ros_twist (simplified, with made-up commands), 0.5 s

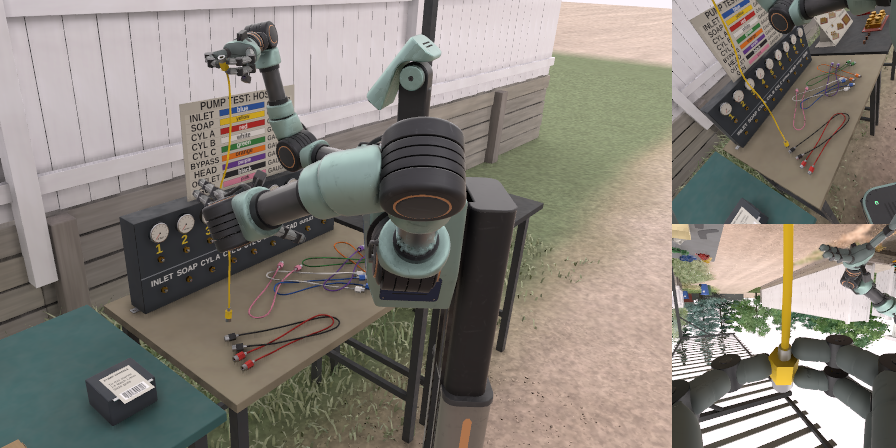R 463 -248 761, 24 95 -18, -97 24 -5, 12, tips 0 -16 129, 12 13 130, -12 13 130. L 351 98 553, 4 -94 -34, -91 11 -40, 126, tips 0 102 126, 12 -103 129, -12 -103 129. Base. Camera 186 1071 981, 1 -91 -42, -100 -2 3

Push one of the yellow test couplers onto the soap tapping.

right_twist: {linear: {x: -0.047, y: -0.081, z: -0.026}, angular: {x: -0.35, y: -0.01, z: -0.27}}
right_gripper: {position: 0.000}
right_thumb: {thumb_x: 0.000, thumb_y: 0.000, thumb_z: 0.000}
right_index: {index_x: 0.000, index_y: 0.000, index_z: 0.000}
right_middle: {middle_x: 0.000, middle_y: 0.000, middle_z: 0.000}
left_twist: {linear: {x: 0.001, y: 0.000, z: 0.000}, angular: {x: 0.00, y: 0.00, z: 0.00}}
left_gripper: {position: 0.126}
left_thumb: {thumb_x: 0.000, thumb_y: 0.000, thumb_z: 0.000}
left_index: {index_x: 0.000, index_y: 0.000, index_z: 0.000}
left_middle: {middle_x: 0.000, middle_y: 0.000, middle_z: 0.000}
cmd_vel: {linear: {x: 0.000, y: 0.000}, angular: {z: 0.000}}
